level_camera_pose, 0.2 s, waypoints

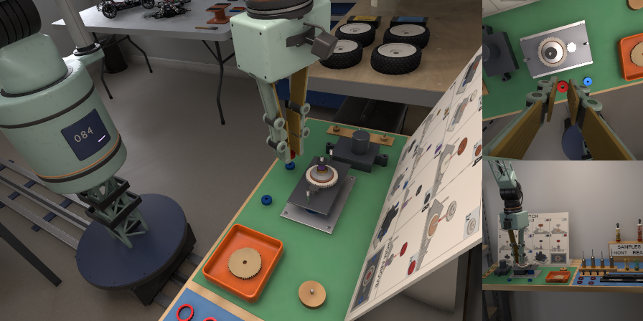R 34 363 452, 0 100 0, -81 0 -59, 19. Camera 475, -10 65 76, 99 15 0
R509591363500600500419500441019

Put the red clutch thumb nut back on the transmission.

R522585356500600500419500441000
